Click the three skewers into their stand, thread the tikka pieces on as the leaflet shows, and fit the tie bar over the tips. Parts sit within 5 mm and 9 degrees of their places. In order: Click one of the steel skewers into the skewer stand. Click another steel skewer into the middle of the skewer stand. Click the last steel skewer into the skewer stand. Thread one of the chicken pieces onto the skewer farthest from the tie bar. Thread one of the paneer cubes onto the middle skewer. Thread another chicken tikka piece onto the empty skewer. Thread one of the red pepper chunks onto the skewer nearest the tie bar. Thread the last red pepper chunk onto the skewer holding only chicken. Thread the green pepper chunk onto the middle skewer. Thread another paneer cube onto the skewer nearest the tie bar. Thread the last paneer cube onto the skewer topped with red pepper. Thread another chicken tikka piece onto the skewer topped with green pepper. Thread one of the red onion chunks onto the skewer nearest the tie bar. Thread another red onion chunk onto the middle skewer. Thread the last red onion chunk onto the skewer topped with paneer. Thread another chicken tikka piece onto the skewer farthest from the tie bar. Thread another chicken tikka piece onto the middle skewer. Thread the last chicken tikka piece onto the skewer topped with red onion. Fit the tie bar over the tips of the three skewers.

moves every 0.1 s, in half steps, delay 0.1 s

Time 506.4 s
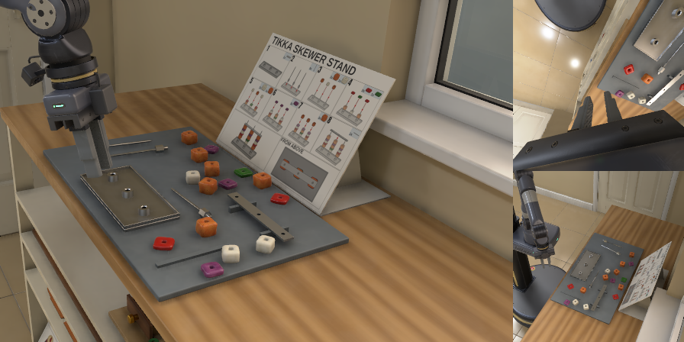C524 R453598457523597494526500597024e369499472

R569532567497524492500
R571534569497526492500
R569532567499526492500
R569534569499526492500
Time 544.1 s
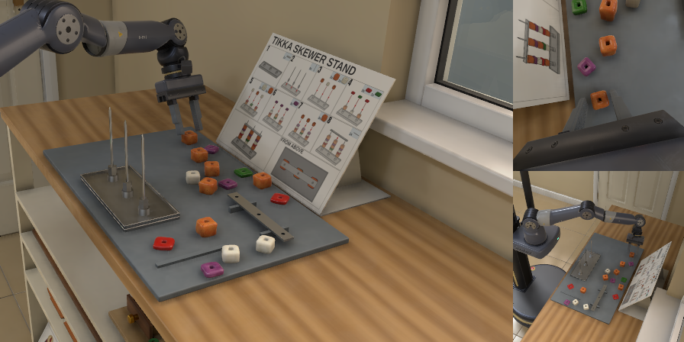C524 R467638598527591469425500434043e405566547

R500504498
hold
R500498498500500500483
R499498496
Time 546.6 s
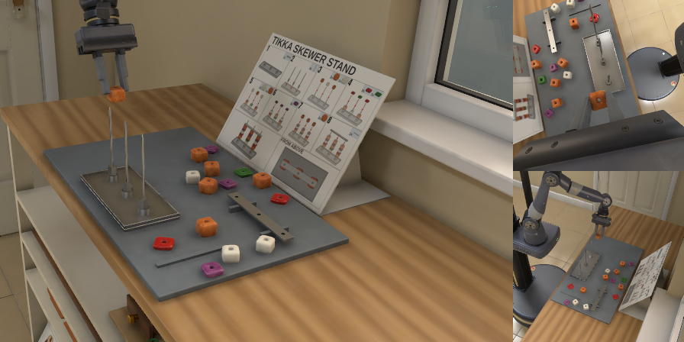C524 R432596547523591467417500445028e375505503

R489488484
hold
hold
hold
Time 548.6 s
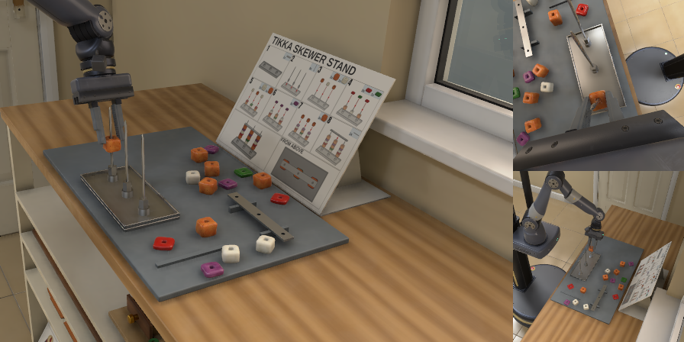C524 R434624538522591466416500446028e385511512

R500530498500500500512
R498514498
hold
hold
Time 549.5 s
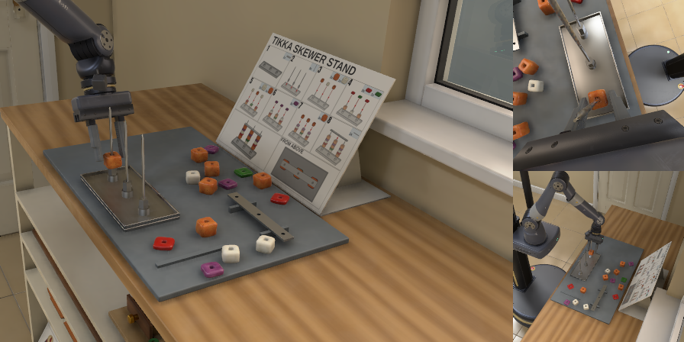C524 R433627541522591466416500446040e384512514

R521464539500510500500
R557482524500514500500
R589498511500520500500
R606510500500522500500
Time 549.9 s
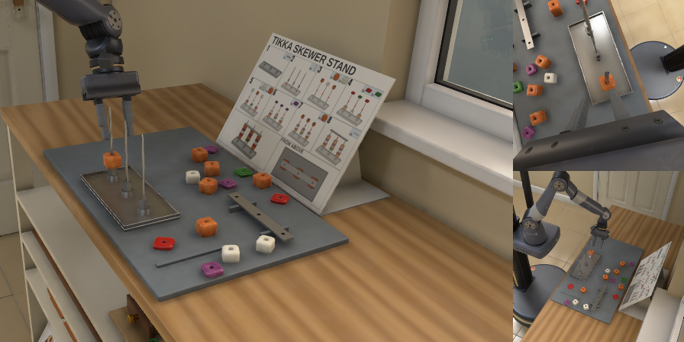C524 R441622548519591464411500454040e390517517

R609516495502522500500
R608518489502524500500
R603520484500524500500
R581522478500520498500
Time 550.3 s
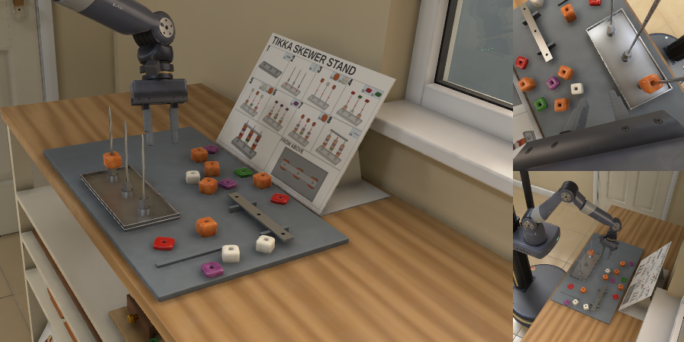C524 R464625547511592461404499470040e406529520

R559520477500514498500
R528510485500508498500
R507502495
R500498498
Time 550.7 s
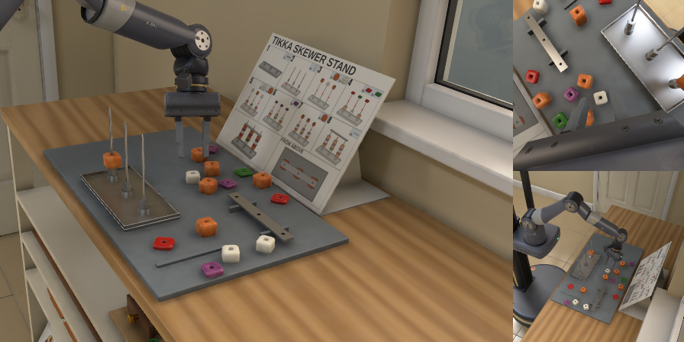C524 R475629544508591460402500480040e412534520

hold
R498502498
R498514498
R498528498
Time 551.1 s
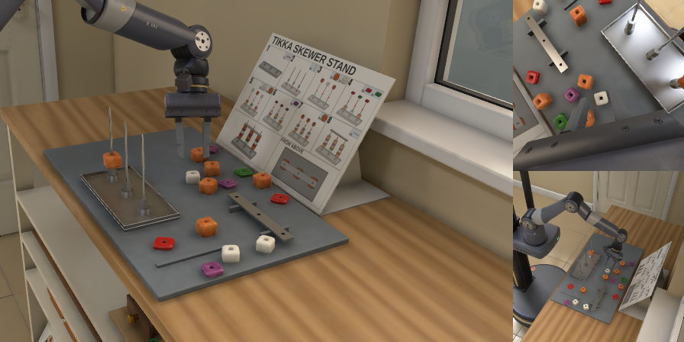C524 R475630544509591460402500480040e412535520

R498536498
R498536500
R500530500
R500522498502500500500
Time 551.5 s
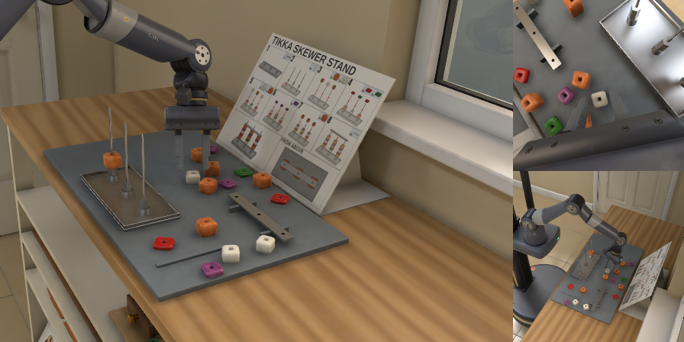C524 R475638544508591460402500480040e414539522

R499510496
R500504498
hold
hold
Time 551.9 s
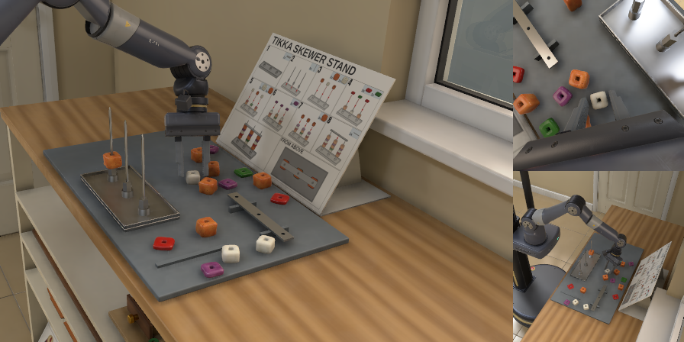C524 R475640544508591460402500480040e415539522

R498498498500500500482
hold
hold
hold
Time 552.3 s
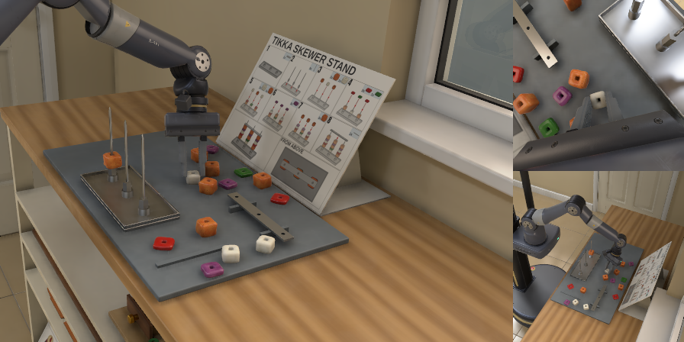C524 R475640544508591460402500480025e415539522

R500494498
R500472498
R497444496500502500497
R493420493500512500500
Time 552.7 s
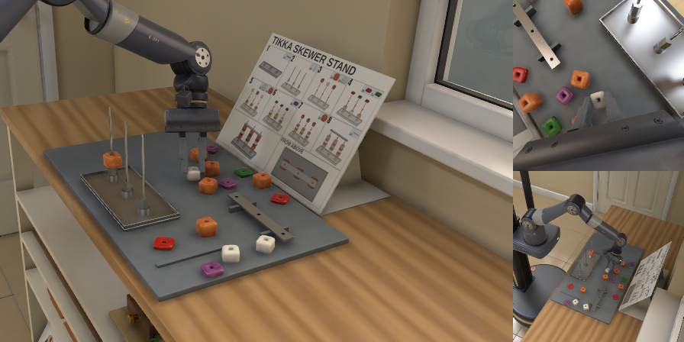C524 R475634544508591460402500480024e413536521

R488410490500522500500
R483414487500530500500
R481422485500536500500
R479430483500540502500
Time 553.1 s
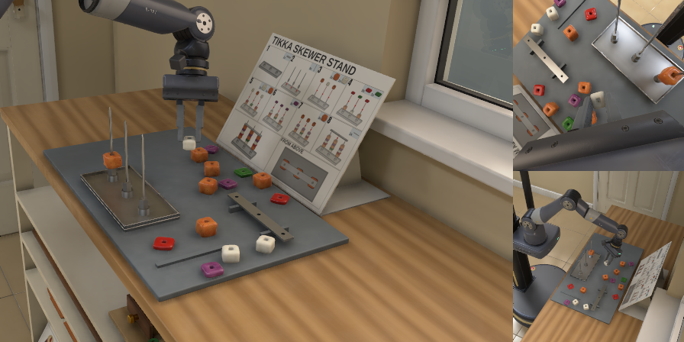C524 R472616542500592460400500501024e410530516

R478430481500540500500
R478430481498540500500
R479432483498538502500
R476438482500538502500
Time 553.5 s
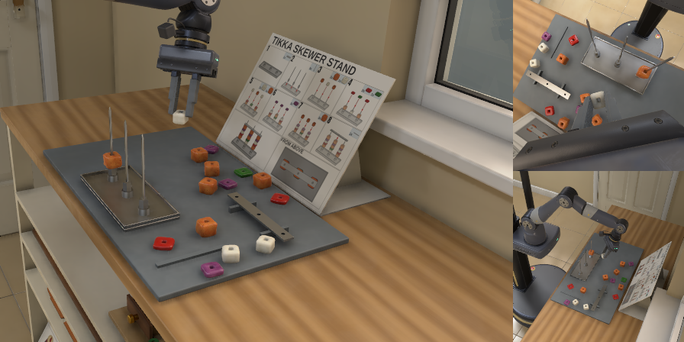C524 R467601538488591461405500531024e408525512

R474450480500538500500
R472460479500540500500
R472470479500538500500
R467482475500538500500
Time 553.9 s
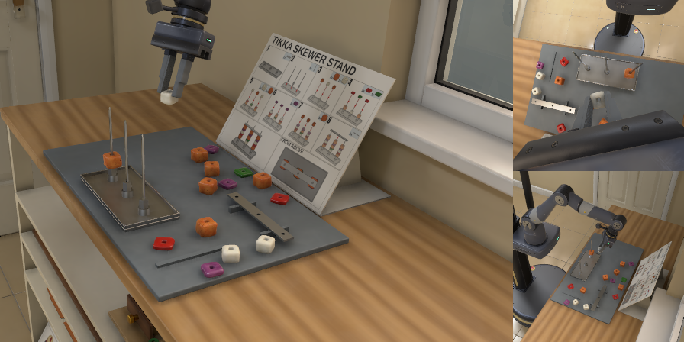C524 R462593535478592466416500554024e406522509

R463492472500540500500
R462504470500540500500
R463514472500538502500
R465518476500530502500
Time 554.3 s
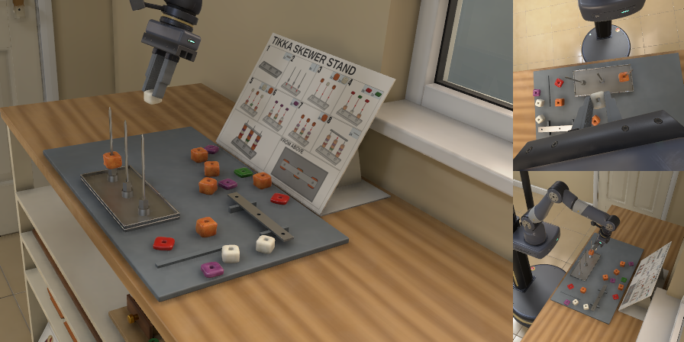C524 R454593528468591475438500578024e402516501

R474516480500522500500
R486510488500512500500
hold
hold
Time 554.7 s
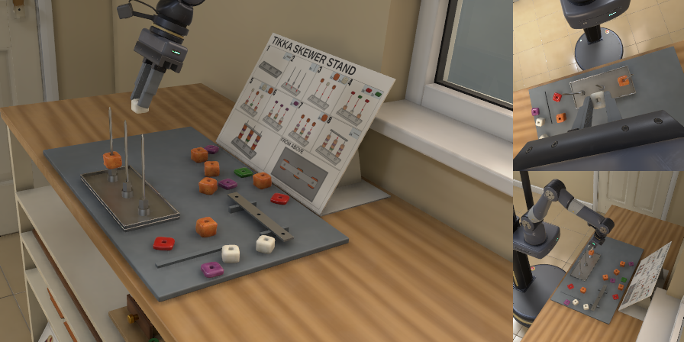C524 R451595526466591478446500584024e400514499

hold
R483502487
R468504477
R468506477
R476508482
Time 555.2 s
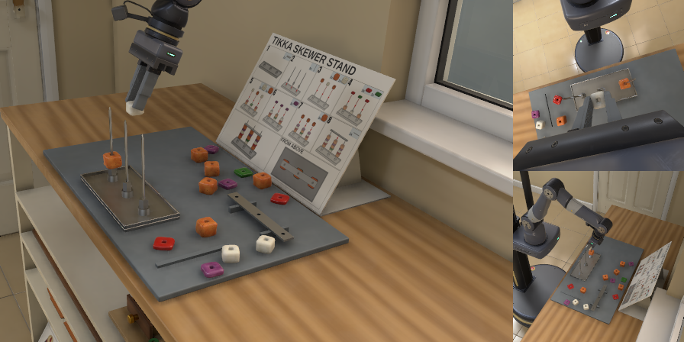C524 R447596523466591478446500584024e397511497

R488514490
R495516497
R500522500
R500528498
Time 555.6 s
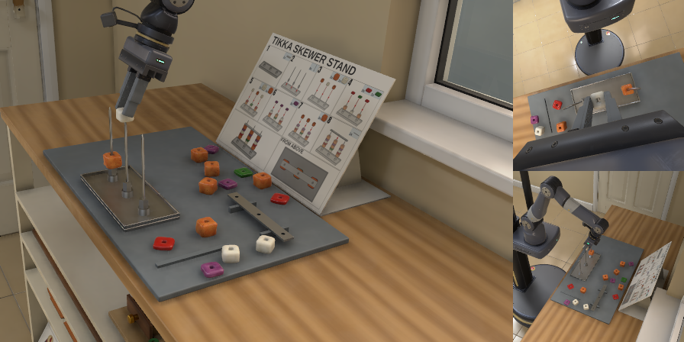C524 R445599521466591478446500584024e397511497

R500548498
R498570498
R500582498
R500584498
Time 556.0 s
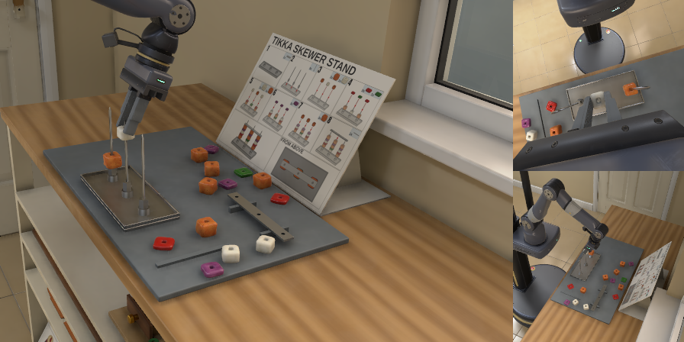C524 R444612521465591478446500584024e402515499

R500578500
R498566498
R498548498
R500530498500500498513
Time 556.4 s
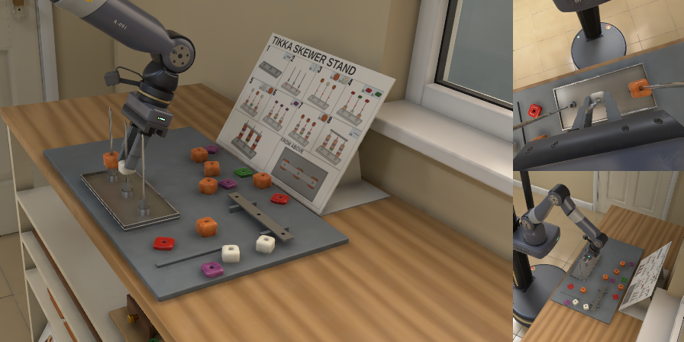C524 R444628521465591478446500584024e408520503

R500514498
hold
hold
hold
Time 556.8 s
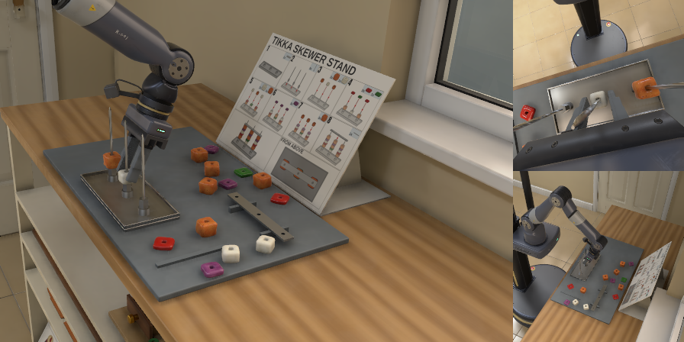C524 R445631521466591478446500584037e408521503

hold
R520492511
R542486517
R560486504
R570488480500502500506
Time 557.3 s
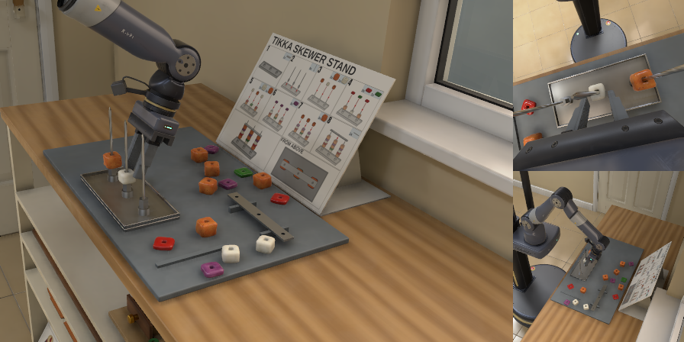C524 R451629524466592478446500584037e412524504

R573492451
R569496431500502500500
R569498421500502500500
R569498421500502500500
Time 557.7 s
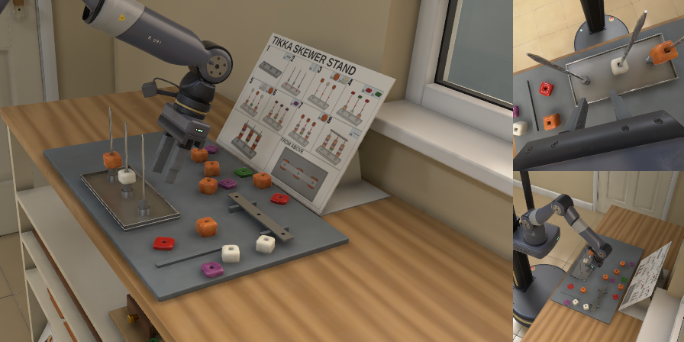C524 R466628513465591479447500585043e421530497

R570500423500502500500
R566500425
R554498438500502498500
R537498455
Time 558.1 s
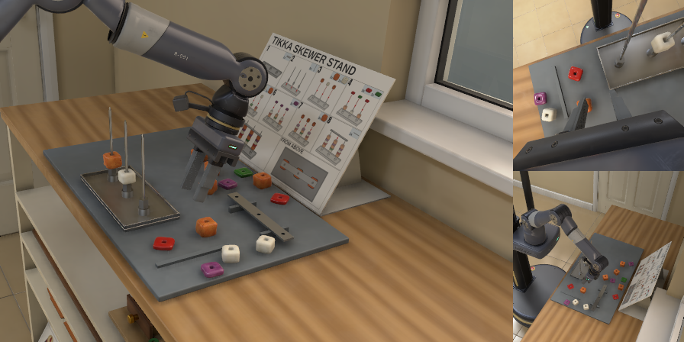C524 R481628496465591479449499586043e428537490

R518498476
R505500493
hold
R498498500
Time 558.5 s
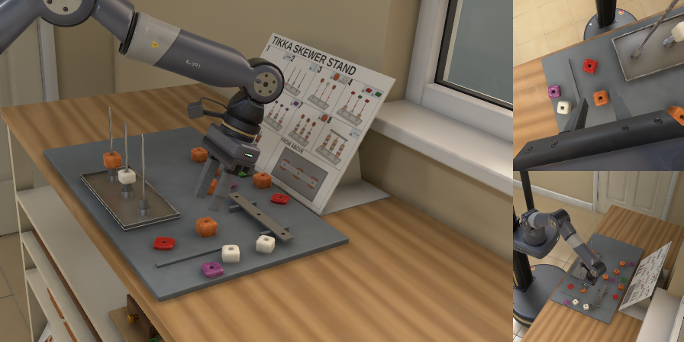C524 R485628492465591479449500586043e430539489

hold
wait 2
R498496500
hold
R498498500
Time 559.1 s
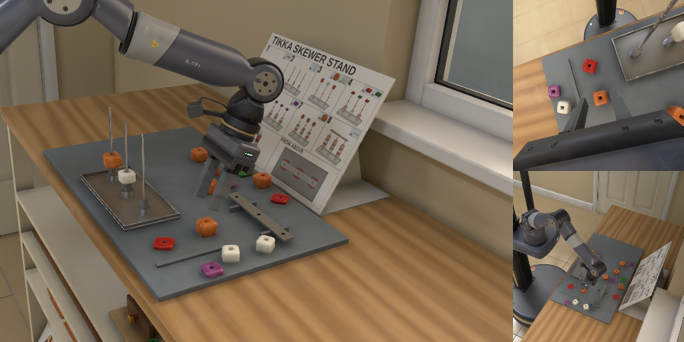C524 R485628492465591479449500586043e430539489

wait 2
R498516498500502500500
R498532498500504500500
R500540498
R500538498500502500500
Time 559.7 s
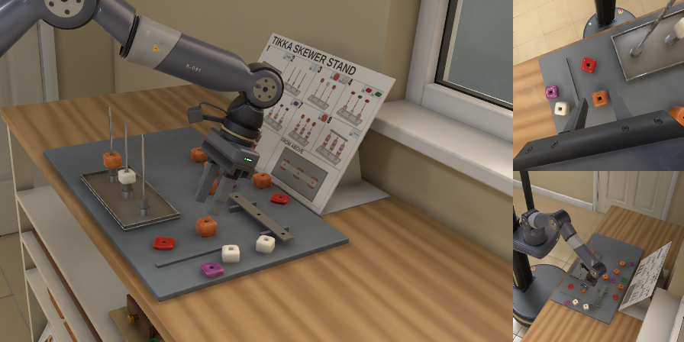C524 R485632492465591480450500587043e431542489

R498532498500502500500
R498522498
R498512498
R498506498
